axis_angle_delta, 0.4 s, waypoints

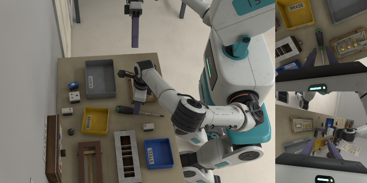R 445 -100 251, 0 71 -71, 0 71 71, 56. L 429 74 49, 6 -1 -100, -15 -99 0, 42. Base. Camera 510 872 1243, -6 -59 -80, -100 2 5

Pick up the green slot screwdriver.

right position: 0.1 0.1 -0.1
left position: 0.2 0.0 -3.4
base: -0.1 0.0 0.0
